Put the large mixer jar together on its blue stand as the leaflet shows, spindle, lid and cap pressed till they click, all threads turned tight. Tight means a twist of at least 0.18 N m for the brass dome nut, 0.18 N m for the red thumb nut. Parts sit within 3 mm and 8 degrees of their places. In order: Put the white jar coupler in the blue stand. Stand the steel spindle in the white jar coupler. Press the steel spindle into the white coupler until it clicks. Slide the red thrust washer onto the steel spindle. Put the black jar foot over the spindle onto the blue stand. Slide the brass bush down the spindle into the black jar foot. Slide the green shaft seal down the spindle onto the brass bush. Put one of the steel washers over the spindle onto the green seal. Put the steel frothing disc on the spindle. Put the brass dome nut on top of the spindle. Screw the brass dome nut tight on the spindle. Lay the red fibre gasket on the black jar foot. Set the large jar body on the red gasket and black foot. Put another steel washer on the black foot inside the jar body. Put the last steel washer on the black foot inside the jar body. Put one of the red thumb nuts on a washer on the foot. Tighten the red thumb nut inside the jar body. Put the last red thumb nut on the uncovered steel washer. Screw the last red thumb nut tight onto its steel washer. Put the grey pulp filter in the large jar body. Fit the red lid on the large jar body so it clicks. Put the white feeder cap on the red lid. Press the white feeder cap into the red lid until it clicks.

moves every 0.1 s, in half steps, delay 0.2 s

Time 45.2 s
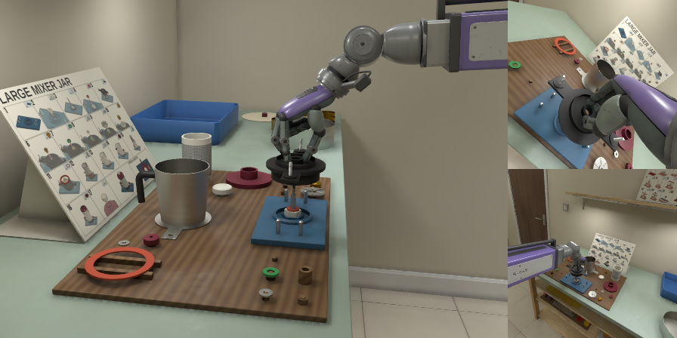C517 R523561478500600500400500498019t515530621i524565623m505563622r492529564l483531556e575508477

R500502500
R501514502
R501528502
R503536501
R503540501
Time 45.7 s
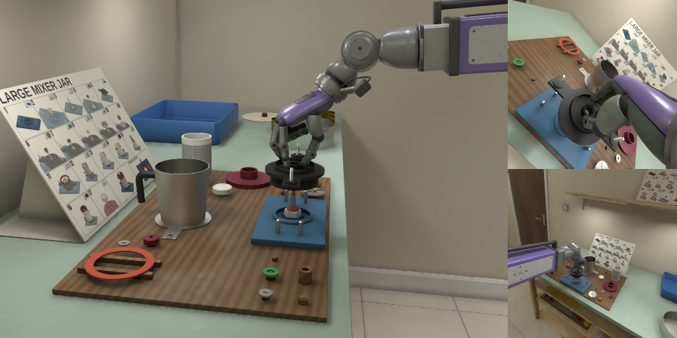C517 R522564477500600500400500494019t515530621i524565623m505563622r492529564l483531556e574510477

R501538502
R501536502
R502528499
R502522499t501527488i498482495
R501510502
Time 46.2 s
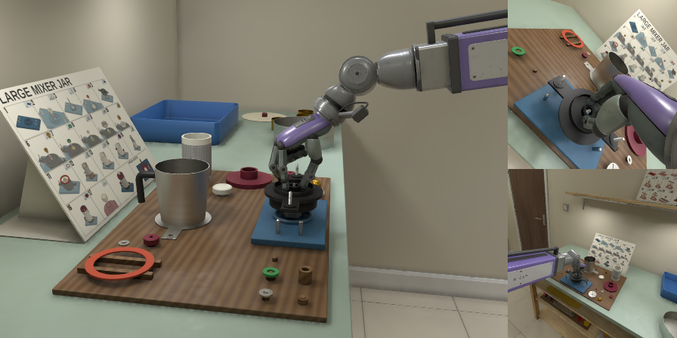C517 R522575478500600500400500494019t515530621i524565623m505563622r492529564l483531556e574519477

hold
R503498501
hold
hold
Rt505527488i496485495
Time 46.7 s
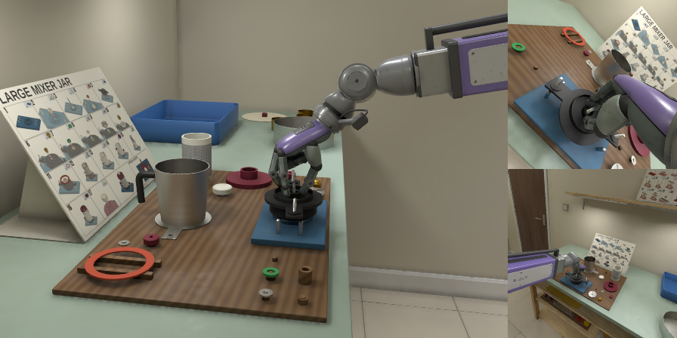C517 R522577477500600500400500494018t512530621i525563623m505564623r492529564l483531556e574521477

hold
hold
R500498500500506500500
R500500500500512500500
R500504500500514500500
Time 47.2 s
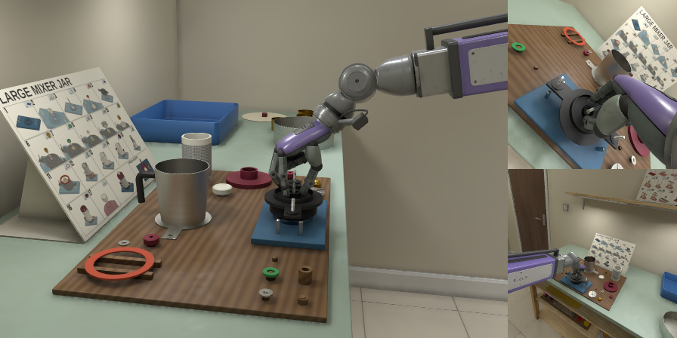C517 R522577477500600500400500495018t513530621i524563623m505564623r492529564l483531556e574521477

R500506500500512500500
R503512501
R503516501500502500500t506527488i498484495
R501510502
hold
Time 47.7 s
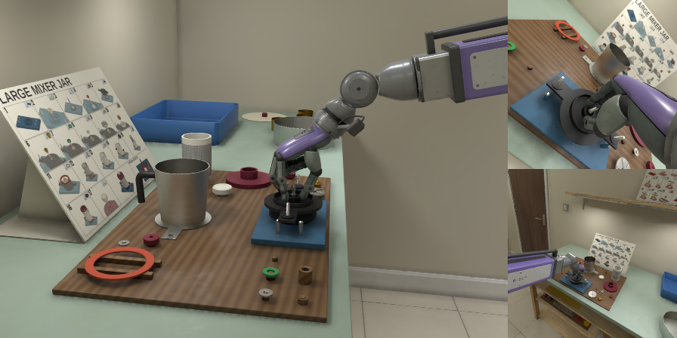C517 R522579477500600500400500504018t513530621i524563623m505563623r492529564l483531556e574523475

R500510500500500500500
hold
hold
R503494501
R503482501
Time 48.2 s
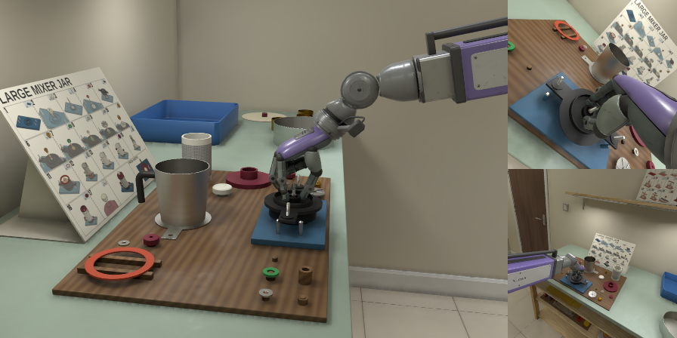C517 R522579477499600500400499504018t513529621i525563623m505563622r492529564l483531556e574524475

R500482500
hold
hold
R501498502
hold
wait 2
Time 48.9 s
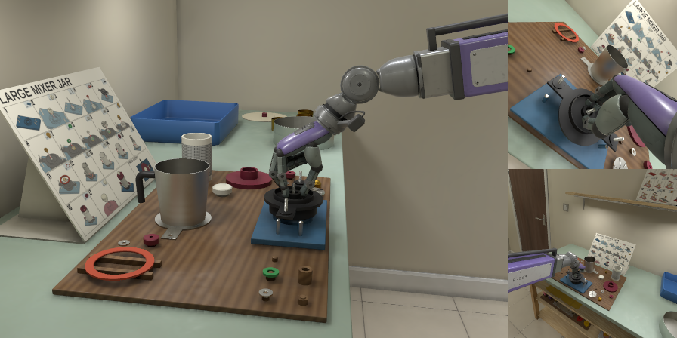C517 R522577477500600500400500504018t515529621i525563623m505563622r492529564l483531556e574522475

R501498502500494500500t504528488i496483495m501487495
R501500502500490500500
R502504503500488500500
R502508503500490500500
R501512502498494501500
R501514502
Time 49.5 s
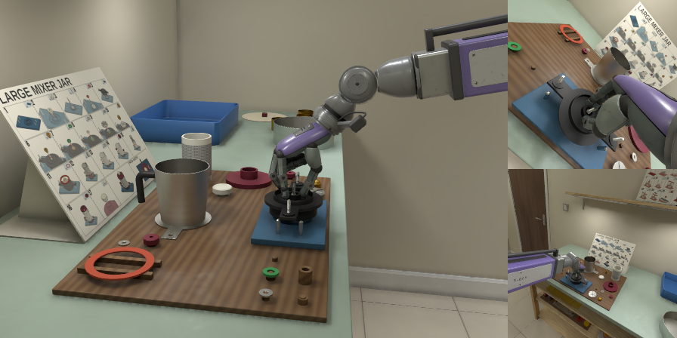C517 R522578478500600500400500497019t515529621i524563623m507563623r492529564l483531556e574522476

R503510501
hold
hold
hold
R500500500502498499500t503522492i498487497m499490496r500500499
Rt501508498i499496499m500497499
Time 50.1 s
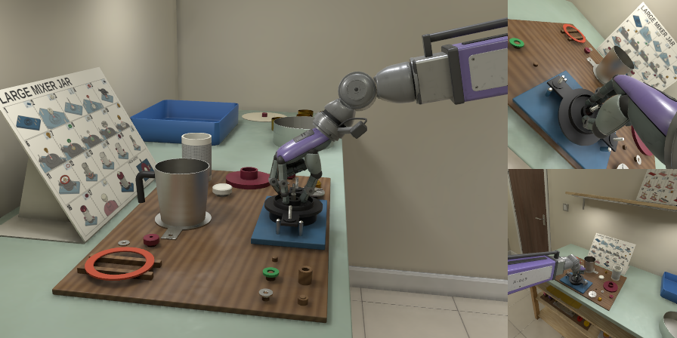C517 R522581478499600500400499496019t515529621i524563623m507563623r492529564l483531556e574525477

R501500502500498500500t500499500i500501500m500501500r499500500l500500499
R501500502r499500500l500500499
Rt500499500i500501500m500501500r500500499l500500501
Rm500501500r501500500l500500501
Rt500497500i500503500m500504500
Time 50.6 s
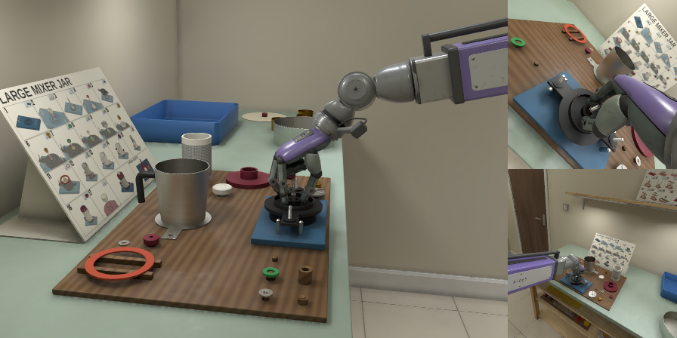C517 R522581478500600500400500494022t515528622i524565623m506564623r492529564l483531556e573525478

Rt500494500i499506500m500508500r500500503l500499504
Rm500509500r500499506l500499507
Rt500495500m500507500r499501509l500499508
R503496501i500501500m500504500l500501508
R503482501t499498501
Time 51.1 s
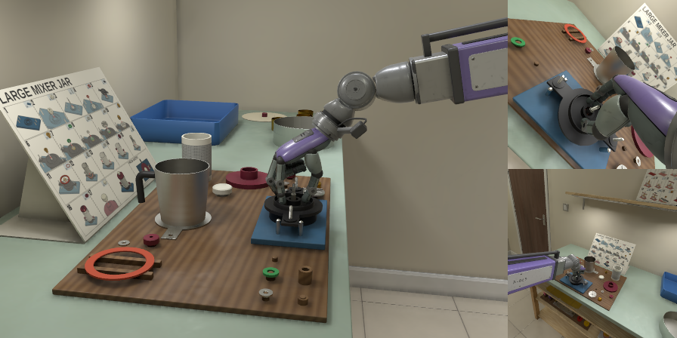C517 R522581478500600500400500494030t515524621i524570623m506570623r492529566l483531558e573525478

R500464500t500498501i500502500r500501503
R500448500t500500501r500501503l500501502
R501436502t500501500m500499500l500501502
R498416504r500501502l500501504
R491406508500502500500
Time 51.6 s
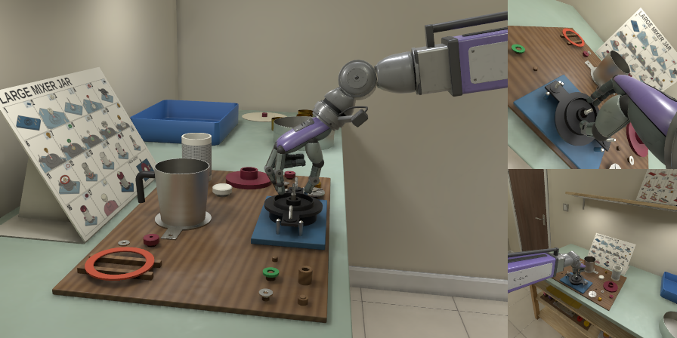C517 R522574477500600500400500494039t515520622i523573623m507575623r492530576l482531567e574519477

R463432528500504500500
R433472551500506500500
R416510563498510501500
R414532567498510501500
R414542567500510500500
